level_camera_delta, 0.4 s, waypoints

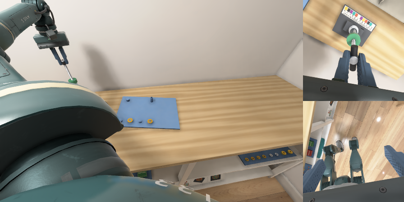R 377 161 19, 0 100 0, 69 0 -72, 110. L -422 260 570, 0 100 0, -89 0 -45, 15. Base. Head 46 42. Camera 556, 0 67 74, 100 0 0

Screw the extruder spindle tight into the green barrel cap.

R500500500 L500500500500500500541 B500500500 E500500
